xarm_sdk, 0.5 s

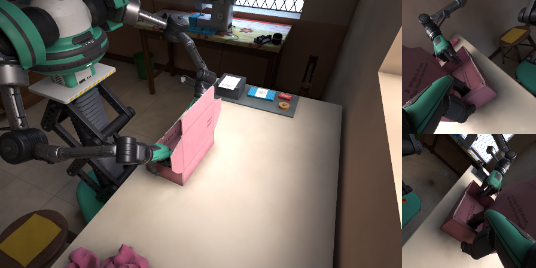R 452 -163 43, 8 6 -100, 11 99 7, 26, tips 15 26 125, 24 67 126, 6 67 125, -10 40 65, -22 39 60. L 468 63 40, 6 -4 -100, 5 100 -4, 8, tips 15 -34 124, 22 -57 124, 6 -57 123, -10 -44 56, -22 -42 51. Base. Camera 805 -620 697, -30 69 -66, 92 40 0
right.set_servo_cartesian([451.6, -162.6, 42.6, 176.3, 4.3, 173.2])
right.set_gripper_position(230)
right.move_thumb(15.0, 26.2, 124.5)
right.move_index(24.0, 67.1, 125.6)
right.move_middle(6.3, 67.2, 125.5)
right.move_ring(-9.6, 40.2, 65.1)
right.move_little(-21.7, 39.5, 59.9)
left.set_servo_cartesian([468.3, 63.0, 40.3, -177.8, 3.7, 177.0])
left.set_gripper_position(69)
left.move_thumb(15.3, -34.1, 123.6)
left.move_index(22.5, -56.7, 123.7)
left.move_middle(5.8, -57.0, 122.7)
left.move_ring(-10.1, -43.7, 55.9)
left.move_little(-22.1, -42.0, 51.2)
base.move(0.0, 0.0, 0.0)

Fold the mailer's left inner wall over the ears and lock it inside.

right.set_servo_cartesian([449.6, -164.7, 27.0, 177.1, 2.2, 173.2])
right.set_gripper_position(232)
right.move_thumb(15.1, 25.7, 124.7)
right.move_middle(6.3, 67.3, 125.6)
right.move_ring(-9.9, 40.4, 72.5)
right.move_little(-21.5, 39.5, 59.9)
left.set_servo_cartesian([470.4, 62.3, 21.9, -177.4, 3.2, 177.4])
left.set_gripper_position(0)
left.move_thumb(19.3, -64.2, 109.8)
left.move_index(21.3, -46.6, 119.2)
left.move_middle(5.3, -48.6, 118.4)
left.move_ring(-9.9, -42.5, 56.1)
left.move_little(-21.5, -41.9, 51.8)
